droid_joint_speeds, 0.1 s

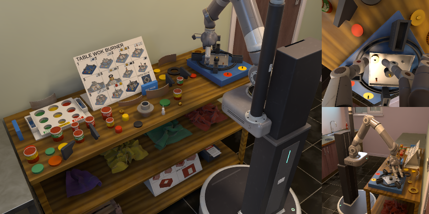R joints -10 26 -23 107 -2 58 6, 573 -80 96, 0 1 -100, 75 -66 0, 35, tips 0 -31 176, 30 123 158, 0 28 178, -30 122 159. Torso joints 742. Base. Camera -755 1002 1010, 70 -39 -60, -51 -86 -4

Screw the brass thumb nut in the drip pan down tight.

[0.01, -0.01, 0.00, -0.01, -0.01, 0.03, -0.02, 0.77, 0.000, 0.000, 0.000, 0.000, 0.000, 0.000, 0.000, 0.000, 0.000, 0.000, 0.000, 0.000, 0.000, 0.000, 0.000, 0.00]
